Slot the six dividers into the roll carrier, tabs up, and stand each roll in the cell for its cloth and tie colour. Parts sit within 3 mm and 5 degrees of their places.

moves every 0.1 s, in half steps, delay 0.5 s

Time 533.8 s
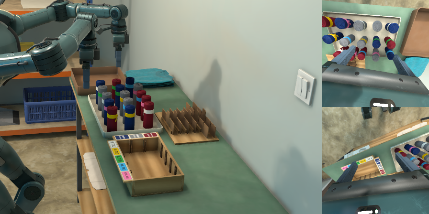C523 R442658665500600500488500599110e426613592 L463672763499600500489500599110e397626796

hold
B501500497
B504500488
B508500476
B513500464
B516501453
B519501443
B522500435
B525500429
B526500424
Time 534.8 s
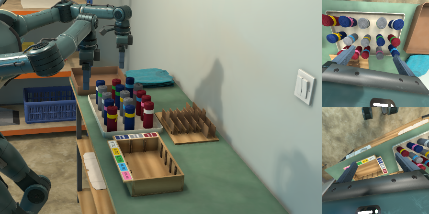C523 R444658659500600500494500600110e423613587 L471672756499600500495500600110e407626793

B527500422
B527499420
B527499421
B526499424
B524500429
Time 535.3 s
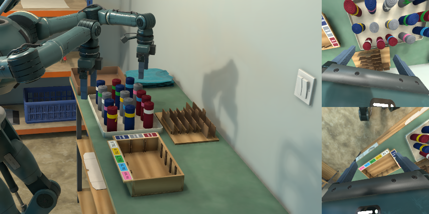C523 R448658635500600500518500598110e410613571 L497672723499600501519500598110e444626774

B522500435
B519500444
B516500454
B512501465
B508501476
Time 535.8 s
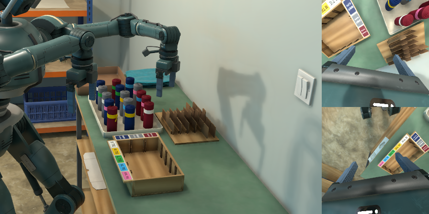C523 R445658607500600500545500589110e391613556 L517672677499600501546500589110e480626742

B504500488
hold
hold
hold
hold
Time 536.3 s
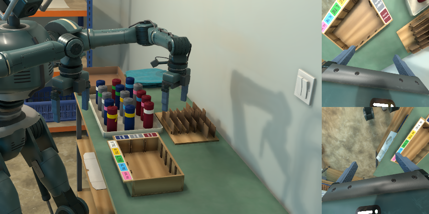C523 R440658592500600500559500581110e378613550 L522672650500600501559499580110e496626720

hold
L505504515500504500460
R498500499 L514512533500508500460
L523522559500512500460
R496500499 L531528580500518500460
R494500498 L535532594500522500460
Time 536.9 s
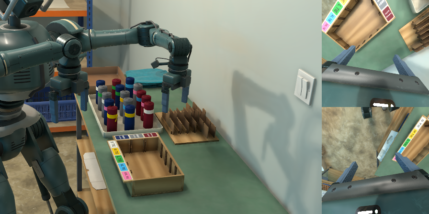C523 R440658592500600500559500581110e378613550 L522672650500600501559500580110e496626719

R493500496 L538534597500522500460
R491500495 L536534595500522500460
R491502495 L536534595500522500460e477512563
R491502495 L536534595501522498465e476510558
R490502494 L538536597501522498500e475510553
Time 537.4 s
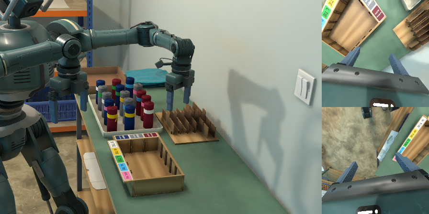C523 R439658592500600500559500581110e377613550 L527677664500600501568500573076e494630732

R491500492 L536536595500522500500e476512546
R490500494 L538536597500522500500e477508538
R490500494 L536534595500522500500
R490500494 L536534595501522498500
R490500494 L536536595501522498500
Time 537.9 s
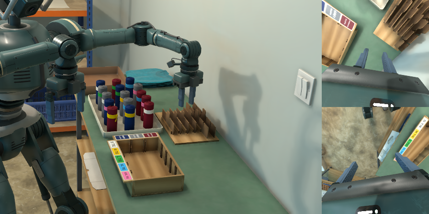C523 R437658590500600500559500581110e374614549 L536686689500600500582500558031e488634748

R491500495 L536536592501522498500
R491500495 L531534583498520499500
R493502496 L526532568500516500500
R495502496 L516526540501510498500
R495502496 L507520517
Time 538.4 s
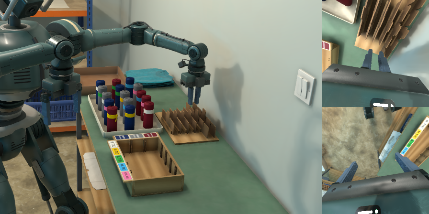C523 R434658588500600500559500581110e371615548 L545695714500600500591500541019e483636756

L502514507
L502508501500500500500
R500500500
hold
hold
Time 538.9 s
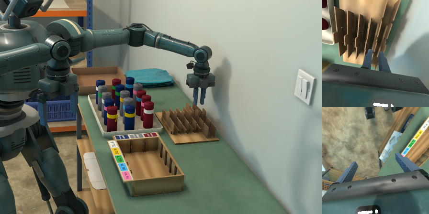C523 R433658587500600500559500581110e369615547 L552703731500600500596500527019e482638757

L497516497
L494530495500502503500
L495540496
L498540499500500500500
L499530502
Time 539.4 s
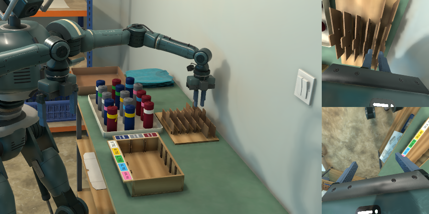C523 R432658587500600500559500581110e369615547 L552705732500600500596500527019e482639757

L500516500
L500506500
hold
hold
L500500500500500500482
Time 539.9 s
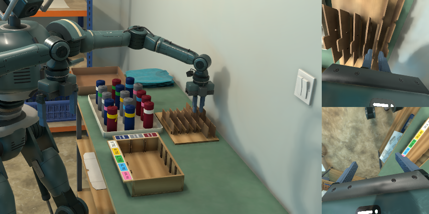C523 R432658587500600500559500581110e369615547 L551714731499600500596501527019e483641756

hold
hold
hold
L500496500
L500482500
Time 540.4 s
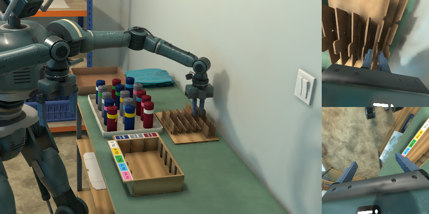C523 R432658587500600500559500581110e369615547 L551714731499600500596501527016e483641756

L500460500
L497430495
L491410486e494474513
L476414463502500501500
L462436437
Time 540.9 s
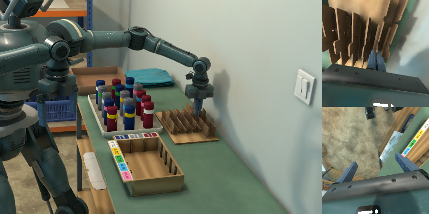C523 R432658587500600500559500581110e369615547 L551713731499600500596501527002e483641756

L452466415502500501500
L445486405
L442498402
Re499500502 L439500402502500501500e514494478
L442500402
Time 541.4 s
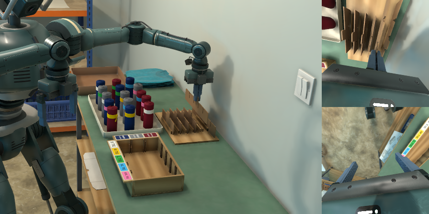C523 R432658587500600500559500581110e369615547 L546694724500600501596500527002e481636759

L442500402
R500498500 L441502401
L442500402
L442498402502500501500
L442500402e528496434
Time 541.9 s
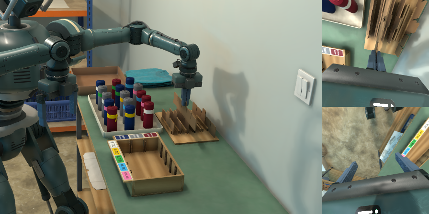C523 R432658587500600500559500581110e369615547 L532692698500600502596500527002e484635754

L442502402e525492432
L442502402e523494425
L441502403e520496419
L441500403502500501500
L441502403
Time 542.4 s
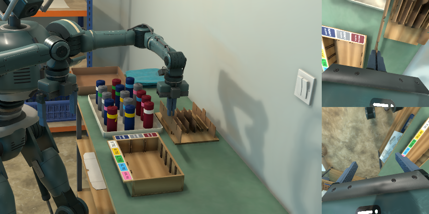C523 R432658587500600500559500581110e369615547 L517692672499600504596500527002e491635740

L442504402
L447506412
L455510424500500500500
L473514452
L487518478
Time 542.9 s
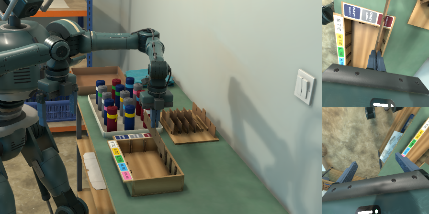C523 R432658587500600500559500581110e369615547 L502693646499600505596500527002e497634718

L498516496e500502497
L500510500e502500501
L500504500e500500500
Le500500500
hold
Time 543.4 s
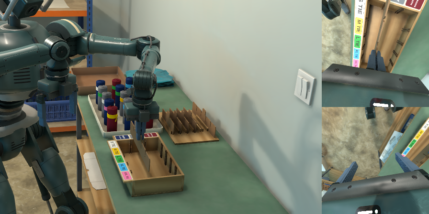C523 R432658587500600500559500581110e369615547 L492696630499600505596500527002e496636702

hold
L506502500
L508502499
L506508500
L503514500
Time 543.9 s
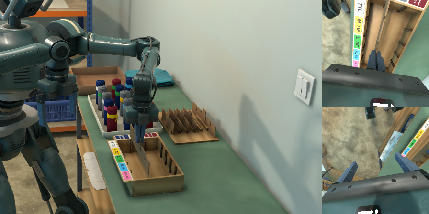C523 R432658587500600500559500581110e369614547 L492697630499600505596500527002e496636702

L503516497
L502514494
L500516497498500499500
L498524499496500499500
L499540502494500498500
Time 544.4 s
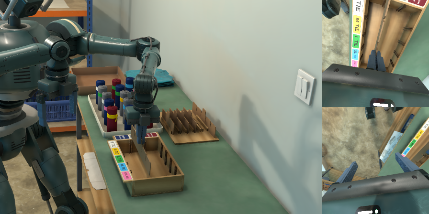C523 R432658587500600500559500581110e369615547 L494699630499600505596500527002e496637702

L500550503494500498500
L502550501496500499500
L502542501
L500530500
L500518500
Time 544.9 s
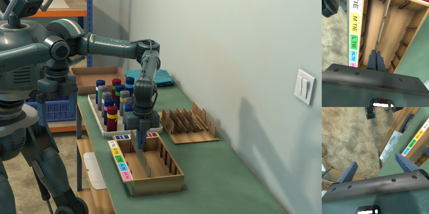C523 R432658587500600500559500581110e369614547 L493705629499600502596500527002e496640702

hold
hold
hold
L500500500500500500516
hold
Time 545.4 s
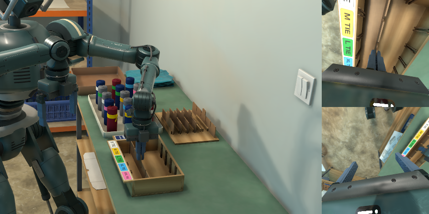C523 R432658587500600500559500581110e369614547 L493715630500600501596500527002e496645703

hold
hold
hold
hold
L500490500e502488501
L500472500
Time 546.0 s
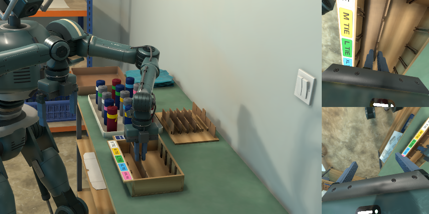C523 R432658587500600500559500581110e369614547 L493715630500600500596500527018e496645703

L503450505
L508430515
L524432537
L543452566
L557478587e500484588
L562494596e495490591
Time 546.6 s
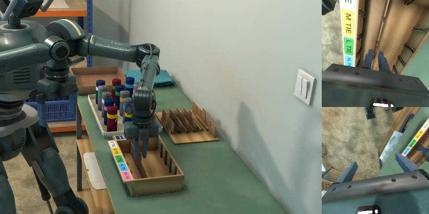C523 R432658587500600500559500581110e369615547 L494709630500600500596500527018e496642704

L562498596e490494587
L562500596
L563500598
L563502598
L562502596
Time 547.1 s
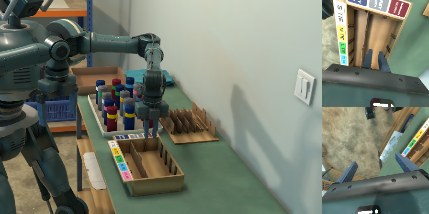C523 R432658587500600500559500581110e369615547 L505699648500600500596500527018e496636722

L562500596
L563500598
L563500598e479496545
L562502596e480494538
L563500595e482496530
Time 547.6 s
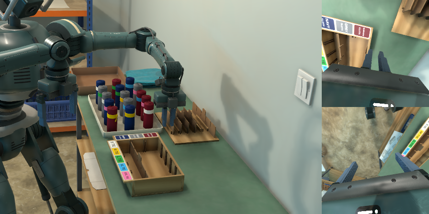C523 R432658587500600500559500581110e369615547 L522699676500600500596500527018e491637742

L563502598
L562504596
L562506596500502497500
L563506595
L560510592
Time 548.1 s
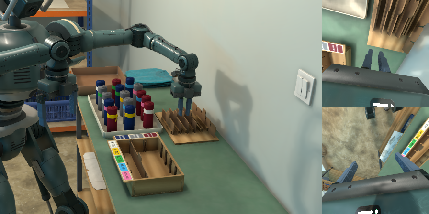C523 R432658587500600500559500581110e369615547 L537699699499600500596500527018e485637752

L554516581
L540520561
L522522532
L509518511
L502512501
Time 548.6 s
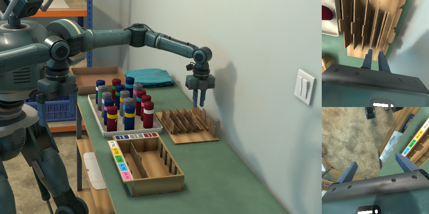C523 R432658587500600500559500581110e369615547 L553701725500600500596500527018e484638754

L500508500
hold
hold
hold
L500514500502498501500
